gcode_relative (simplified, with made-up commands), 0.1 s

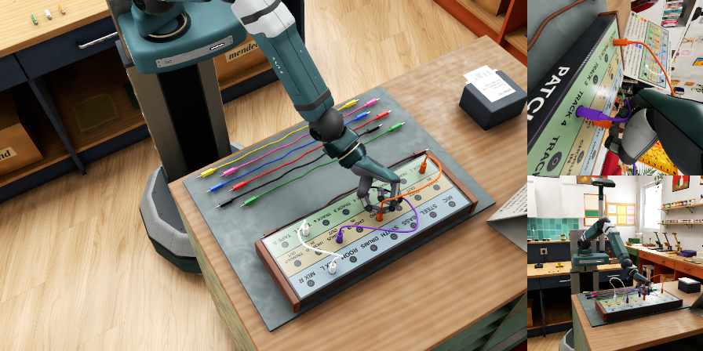R 731 274 93, 69 -27 -67, 36 93 0, 0, tips 18 38 106, 19 53 109, 6 45 62. Base. Camera 1245 -135 1147, -56 16 -81, 38 92 -7

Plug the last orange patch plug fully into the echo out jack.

G91 G1 X0.4 Y0.0 Z0.4 A0.0 B0.0 C0.0 S0.5
M100 (thumb) -1.0 -10.1 5.1
M100 (index) -2.0 11.5 4.6
M100 (middle) 0.0 -0.1 3.6
